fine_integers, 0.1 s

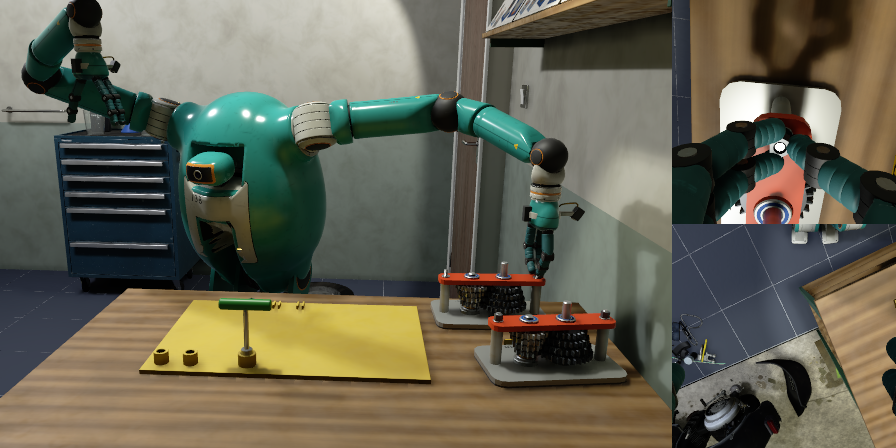R 315 -198 401, 0 0 -100, 0 100 0, 126, tips 0 -75 146, 12 74 147, -12 74 147. L 84 789 114, 0 0 -100, 89 46 1, 1, tips 0 10 146, 12 -7 146, -12 -7 146. Base. Camera 1348 933 507, -87 -42 -24, -44 90 1
31509,-19777,40110,-13,-31411,-19,12610,0,-7489,14558,1151,7363,14674,-1151,7363,14674,8379,78916,11431,16332,26815,77,67,0,1047,14571,1152,-742,14623,-1151,-718,14572,0,0,0

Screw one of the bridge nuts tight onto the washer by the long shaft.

31453,-19806,40193,-13,-31428,-17,12610,0,-7487,14560,1152,7360,14675,-1152,7360,14675,8283,78808,11444,22409,21978,73,0,0,301,14224,1151,-174,14391,-1151,-166,14407,-10,17,1
